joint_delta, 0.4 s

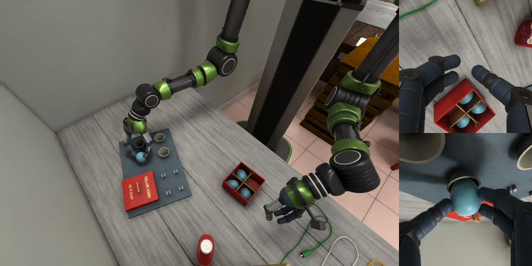R joints 22 7 85 6 -45 -131, 620 -345 58, 46 43 -78, -54 83 13, 29, tips 0 -24 145, 12 23 147, -12 23 147. L joints 5 -1 108 42 -66 118, 571 180 134, 34 -9 -94, 59 -75 29, 14, tips 0 16 145, 12 -15 146, -12 -15 147. Torso joints 576. Base. Camera 795 69 702, -49 -34 -80, -57 82 0

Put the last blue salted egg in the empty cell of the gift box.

R441451639502425450485t500505499i500495499m500494498 L500500500500500500501t500500500i500499500m500500499 B500500500
